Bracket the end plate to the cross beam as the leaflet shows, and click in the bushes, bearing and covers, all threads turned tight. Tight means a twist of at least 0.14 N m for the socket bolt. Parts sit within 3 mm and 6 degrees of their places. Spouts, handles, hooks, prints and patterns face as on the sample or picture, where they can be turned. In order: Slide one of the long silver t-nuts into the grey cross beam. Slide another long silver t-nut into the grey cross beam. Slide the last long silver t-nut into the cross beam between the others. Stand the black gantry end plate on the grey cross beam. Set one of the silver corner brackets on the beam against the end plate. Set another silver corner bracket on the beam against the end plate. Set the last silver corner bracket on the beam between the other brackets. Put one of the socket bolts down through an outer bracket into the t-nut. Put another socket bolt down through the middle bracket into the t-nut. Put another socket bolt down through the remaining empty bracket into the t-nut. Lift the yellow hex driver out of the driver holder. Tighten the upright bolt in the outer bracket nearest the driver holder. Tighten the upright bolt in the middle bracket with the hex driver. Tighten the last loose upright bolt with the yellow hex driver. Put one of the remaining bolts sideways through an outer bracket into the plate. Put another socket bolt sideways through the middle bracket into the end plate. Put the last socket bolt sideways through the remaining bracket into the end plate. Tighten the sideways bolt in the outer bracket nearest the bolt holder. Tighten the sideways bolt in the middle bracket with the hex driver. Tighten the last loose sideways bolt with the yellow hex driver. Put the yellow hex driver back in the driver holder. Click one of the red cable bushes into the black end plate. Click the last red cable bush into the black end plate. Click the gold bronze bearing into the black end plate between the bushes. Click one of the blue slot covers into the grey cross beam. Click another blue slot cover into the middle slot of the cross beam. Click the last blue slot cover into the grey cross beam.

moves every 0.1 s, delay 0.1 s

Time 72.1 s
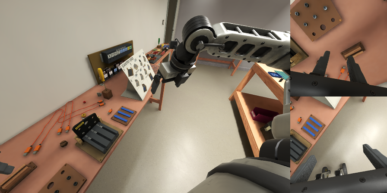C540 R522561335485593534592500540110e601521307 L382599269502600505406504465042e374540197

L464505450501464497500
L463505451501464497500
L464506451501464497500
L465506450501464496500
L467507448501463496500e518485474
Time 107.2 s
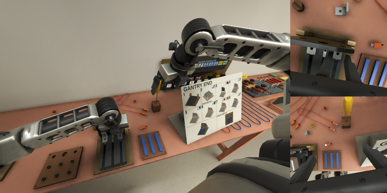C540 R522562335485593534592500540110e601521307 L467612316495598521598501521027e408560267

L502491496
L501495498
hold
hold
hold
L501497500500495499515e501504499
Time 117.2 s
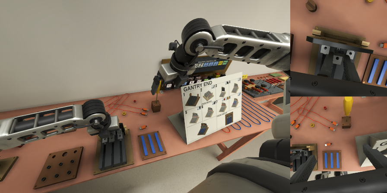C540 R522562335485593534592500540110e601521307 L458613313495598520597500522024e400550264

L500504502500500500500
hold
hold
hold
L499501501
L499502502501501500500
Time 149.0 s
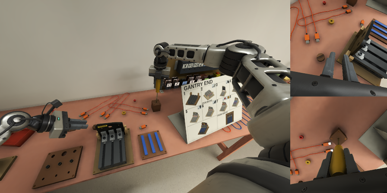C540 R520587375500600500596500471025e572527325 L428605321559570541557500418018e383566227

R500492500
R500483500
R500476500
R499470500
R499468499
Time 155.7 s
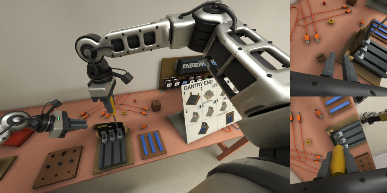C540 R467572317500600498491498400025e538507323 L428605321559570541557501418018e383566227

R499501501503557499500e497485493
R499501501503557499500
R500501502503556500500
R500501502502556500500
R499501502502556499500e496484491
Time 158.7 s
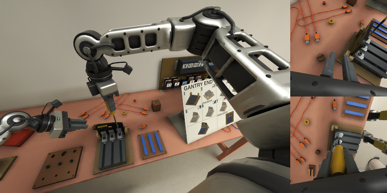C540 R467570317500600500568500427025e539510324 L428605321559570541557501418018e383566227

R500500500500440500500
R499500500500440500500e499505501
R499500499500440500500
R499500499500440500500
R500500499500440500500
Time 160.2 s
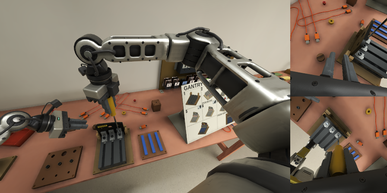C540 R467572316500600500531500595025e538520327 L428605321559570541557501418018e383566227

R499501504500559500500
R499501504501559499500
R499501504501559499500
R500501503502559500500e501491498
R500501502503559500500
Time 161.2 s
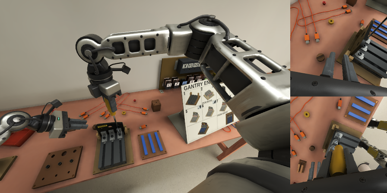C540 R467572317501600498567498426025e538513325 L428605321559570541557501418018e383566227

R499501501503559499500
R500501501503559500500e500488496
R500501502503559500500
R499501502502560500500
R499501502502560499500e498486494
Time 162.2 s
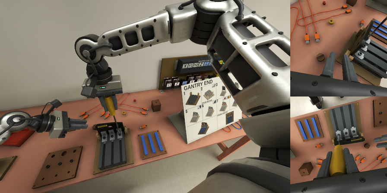C540 R467572317500600498401500487025e537501321 L428605321559570541557501418018e383566227

R499501502503559499500e495482489
R499501502503555499500
R499499502502535500500
R499497502502513500500
R499495502
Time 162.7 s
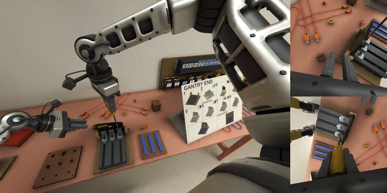C540 R467572317500600498432502573025e535495317 L428605321559570541557501418018e383566227

R499493501503496500500
R500495501502475501500
R500498499501453501500
R501500499500442500500
R501500499500441500500
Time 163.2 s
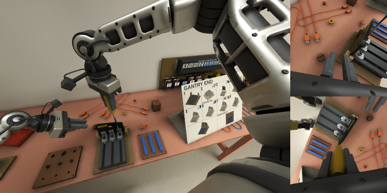C540 R466570317500600500412500547025e536496318 L428605321559570541557501418018e383566227

R501501499500441500500
R501501500500440500500e503511506
R501500500500440500500
R500500500499441500500
R500500500499441500500
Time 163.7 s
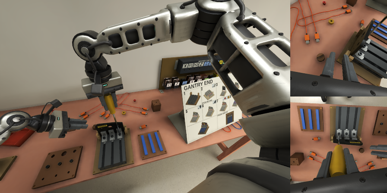C540 R467570317500600500418500443025e538503321 L428605321559570541557501418018e383566227

R500500500500440501500
R501500500500440501500e501507503
R501500500500440500500
R500500500500440500500
R499500500500441500500
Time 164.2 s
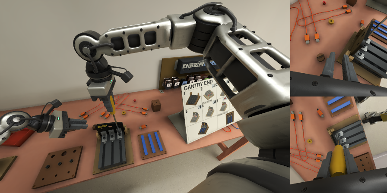C540 R467570317500600500514500401025e539509324 L428605321559570541557501418018e383566227

R500500500500441500500
R500500500500440500500
R500500499499440500500e500507502
R499500499499440500500
R499500499500440500500
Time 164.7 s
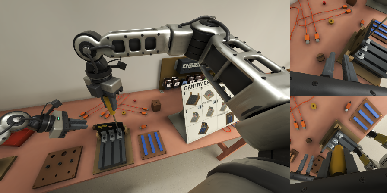C540 R467570317500600500595500468025e539514325 L428605321559570541557501418018e383566227

R500500499500440500500
R500500499500440500500
R500500499500441501500e500504501
R500500499500441500500
R500500500500444500500
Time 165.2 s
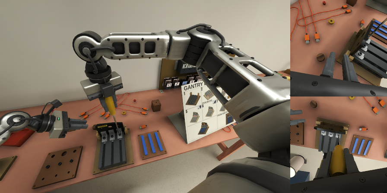C540 R467570316500600500572500570025e538518326 L428605321559570541557501418018e383566227

R500502500500464500500
R500504500
R500504500500498500500
R500505500
R500506500
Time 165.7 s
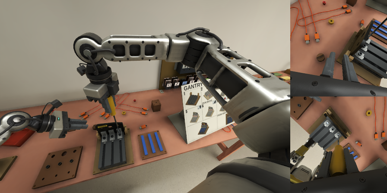C540 R467571316500600500526500597025e538520327 L428605321559570541557501418018e383566227

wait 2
R500502500
R500498500
hold
R499498499
R499500499
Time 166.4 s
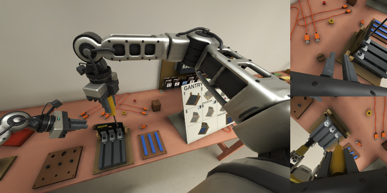C540 R467571316500600500526500597025e538520327 L428605321559570541557501418018e383566227

R500503500
R500505500
R500505500
R500503500
hold
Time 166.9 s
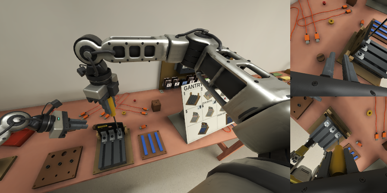C540 R467572316500600500526500597025e538521327 L428605321559570541557501418018e383566227

hold
R500501501500524500500
R500501503500549500500
R499501504500559500500e501494499
R499501505500560500500e501490498
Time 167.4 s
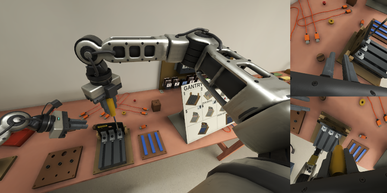C540 R467572317500600499566500575025e538520327 L428605321559570541557501418018e383566227

R499501504501560500500
R500501502502560500500
R500501502503559500500
R500501502502559500500
R500501502502560500500
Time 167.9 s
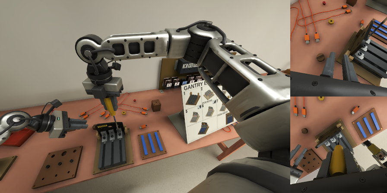C540 R467572317501600498597499476025e538516326 L428605321559570541557501418018e383566227

R500501501502560500500
R500501501502560500500e500488497
R499501501502560500500
R499501501502560499500
R499501501502559499500
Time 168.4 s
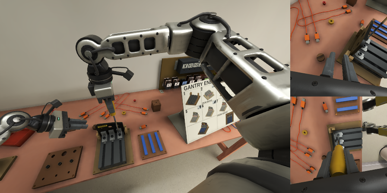C540 R467572317501600498522498402025e538512325 L428605321559570541557501418018e383566227

R500501501502559500500
R500501501503560500500
R499501502502560500500e499486495
R499501502502560500500
R499501502502560500500
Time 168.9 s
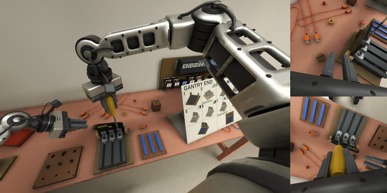C540 R467572317501600498423499436025e538508323 L428605321559570541557501418018e383566227

R499501501503560499500
R498501502502560499500
R499501502502559499500
R499501502503559500500e497484491
R499501502503556500500
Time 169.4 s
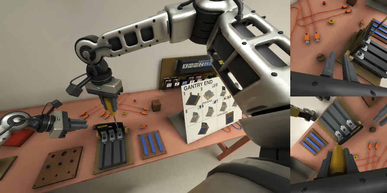C540 R466573317500600498408501539025e537502321 L428605321559570541557501418018e383566227

R499499502502536500500
R499497502
R500495502
R500493501502496501500
R500495501502476501500
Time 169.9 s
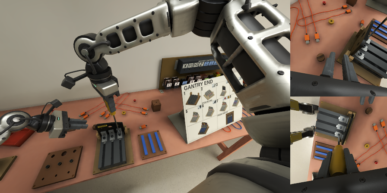C540 R466571317500600498432502574025e536497318 L428605321559570541557501418018e383566227

R500499499501453500500
R500501499500442500500
R500500499500441500500
R501500499500441500500e502510505
R501500499500440500500
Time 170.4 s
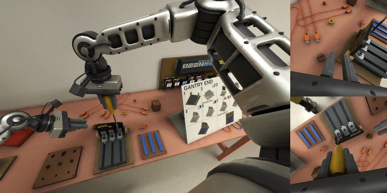C540 R466570317500600500400500494025e537502321 L428605321559570541557501418018e383566227

R501500500500440500500
R501500500500440500500
R500500500499441500500
R500500500499441500500e501508503
R500500500500440501500
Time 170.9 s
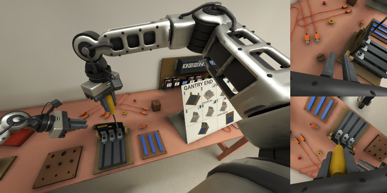C540 R467570317501600500460500408025e538508323 L428605321559570541557501418018e383566227

R500500500500440501500
R501500500500440500500
R500500500500440500500
R500500499500440500500
R499500499500441500500e499504501
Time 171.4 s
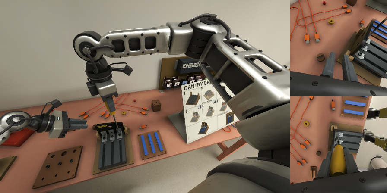C540 R467570317500600500564500423025e539513325 L428605321559570541557501418018e383566227

R500500500500441500500
R499500500500440500500
R500500500500440500500
R500500499500440500500
R500500499499440500500
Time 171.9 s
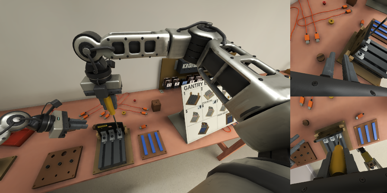C540 R467570317500600500597500522025e538517326 L428605321559570541557501418018e383566227

R499500499500441500500
R499500499500441500500e500504501
R500500499500444500500
R500501500500464500500
R500504500
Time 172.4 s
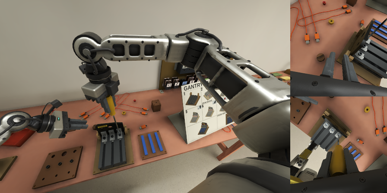C540 R467571316500600500530500595025e538521327 L428605321559570541557501418018e383566227

R500506500500498500500
R500506500
hold
hold
hold
R500502501500524500500
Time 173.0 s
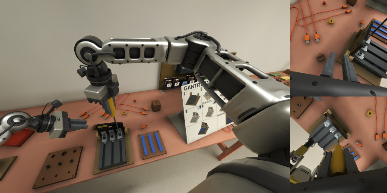C540 R466573316500600500525500597025e538522327 L428605321559570541557501418018e383566227

R500502503500549500500
R499502504500560500500e501494499
R499502505501561500500e499491498
R499502503502561500500
R500502503502561500500
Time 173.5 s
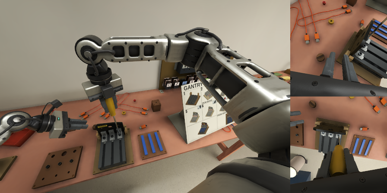C540 R466572317501600498586500551025e538519327 L428605321559570541557501418018e383566227

R500502502502561500500
R500502502502561500500
R500502502502560500500
R500502502502560500500e501490498
R500502502502561500500
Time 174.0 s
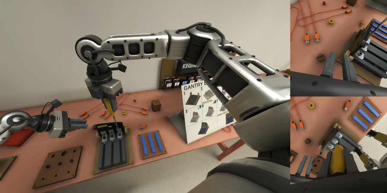C540 R467572317501600498585498447025e538517326 L428605321559570541557501418018e383566227

R499502501503561500500
R499502501503561500500
R499502502502561500500
R499502502502561500500e500490497
R499502502502561500500
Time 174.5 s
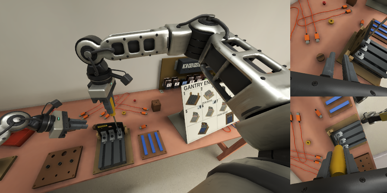C540 R467573317501600498490498400025e538513325 L428605321559570541557501418018e383566227

R499502502503561500500
R499502502503560500500e499487495
R499502502502560500500
R499502502502561500500
R499502502502561500500
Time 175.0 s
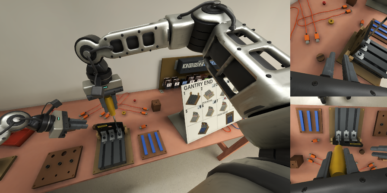C540 R467572317501600498407500463025e538507323 L428605321559570541557501418018e383566227

R499502502502561500500
R499502502502561500500
R499502502502556499500e496484492
R499500502502536500500
R499497502502515500500
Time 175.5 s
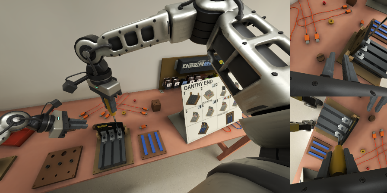C540 R466572317500600498424502565025e536501320 L428604321559570541557501418018e383566227

R499495502
R499494502502496501500
R500496502502475501500
R501498500501453501500
R501500499500443500500
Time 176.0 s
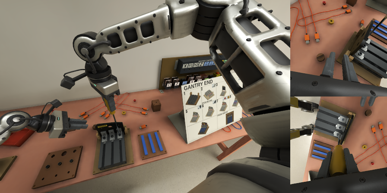C540 R466571317500600500423500563025e537500320 L428605321559570541557501418018e383566227

R501500499500441500500
R501500499500441500500
R501500499500440500500
R500500500500440500500
R500500500500441500500e501508503
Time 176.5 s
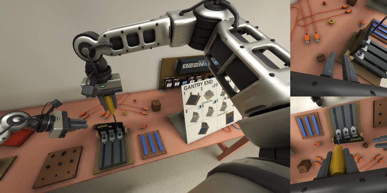C540 R467571317500600500408500462025e538507323 L428605321559570541557501418018e383566227

R500500500500441500500
R500500500500440501500
R501501500499440500500
R501500500500440500500
R500500500500440500500e500506502
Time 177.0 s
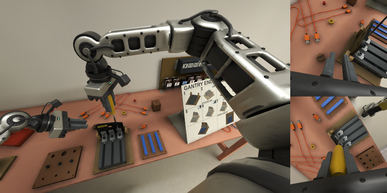C540 R467571317500600500492500400025e538512325 L428605321559570541557501418018e383566227

R499500500500440500500
R499500500500441500500
R500500499500441500500
R500500499499440500500
R500500500499440500500
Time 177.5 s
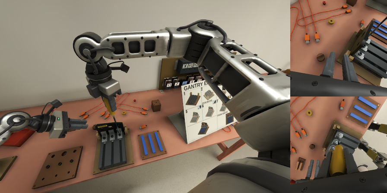C540 R467571317500600500585500448025e538516326 L428605321559570541557501418018e383566227

R499500500500440500500e501505501
R500500500500440500500
R500500499500440500500
R500500499500441500500
R499500499500440500500
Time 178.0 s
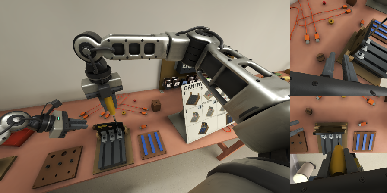C540 R467571317500600500585500553025e538520327 L428605321559570541557501418018e383566227

R499500499500444500500e499502500
R500502499500465500500
R500503499500487500500
R500505500
R500506500
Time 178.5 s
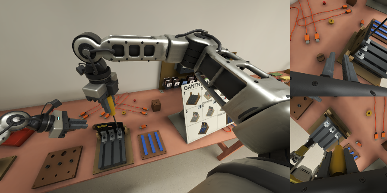C540 R466571316500600500526500597025e538521327 L428604321559570541557501418018e383566227

R500504501500500500500
hold
hold
R500502502500523500500
R500502503500546500500
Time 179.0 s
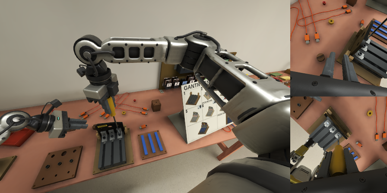C540 R466572316500600500525500597025e538522327 L428604321559570541557501418018e383566227

R500502504501556500500
R500502504501556500500
R500502504502557500500
R500502503502557500500e501492499
R500502503502557500500
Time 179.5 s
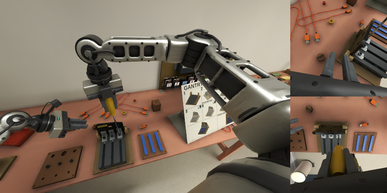C540 R466572317500600498593500537025e538521327 L428604321559570541557501418018e383566227

R500502503502557500500
R500502502502557500500
R499502502502555500500
R499502502502545500500
R499502503502534500500
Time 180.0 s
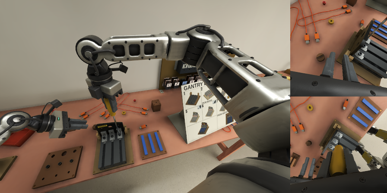C540 R467572317501600498581499442025e538518326 L428605321559570541557501418018e383566227

R500502503502528500500
R500502503502526500500e501494499
R500502503502521501500
R500500501500500500500
hold
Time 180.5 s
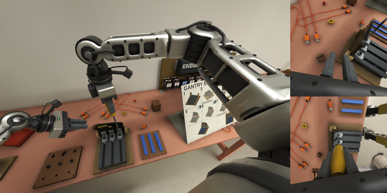C540 R467573317501600499548498412025e538516326 L428605321559570541557501418018e383566227

hold
hold
hold
R500500500500502500500
R500500500501508500500
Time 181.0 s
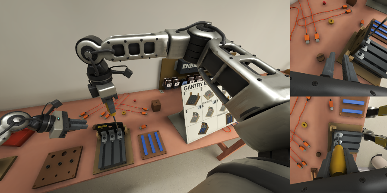C540 R467573317501600498552498415025e538517326 L428605321559570541557501418018e383566227

R500500500501514500500
R500500500500512500500
hold
hold
R500500501500497500500
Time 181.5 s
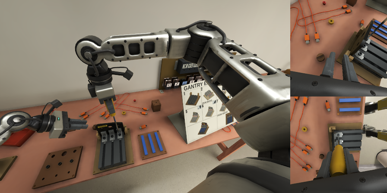C540 R467573317501600499541499409025e538516326 L428605321559570541557501418018e383566227

R500500501500491500500
R500498501500493500500
R500496500
R500494500
R500495500
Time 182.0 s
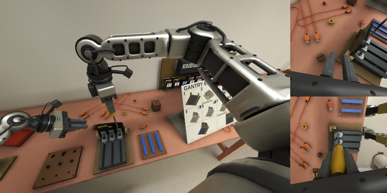C540 R467572317501600498549498413025e538516326 L428605321559570541557501418018e383566227

R499497499500499500500
hold
hold
hold
R500499500500499500500
R500498500500496500500
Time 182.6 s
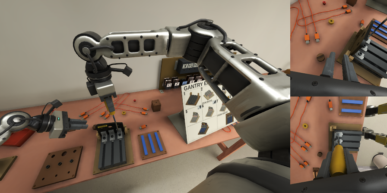C540 R467570317501600499549498413025e538516326 L428605321559570541557501418018e383566227

R498496499500487500500
R496496498500477500500
R494497498500465501500
R492498497500455501500
R491499497500449501500
